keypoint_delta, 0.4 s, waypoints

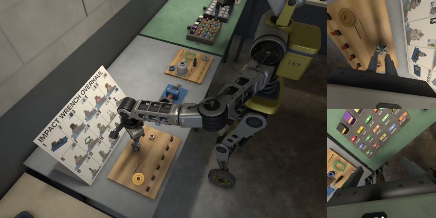R 375 722 1320, 0 100 0, 81 0 58, 110. L -124 807 474, 0 100 0, -58 0 81, 20. Base. Camera 911, 0 79 62, 100 0 0

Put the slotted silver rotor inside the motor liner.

R500500500 L500538501499501499499501499 B500500500
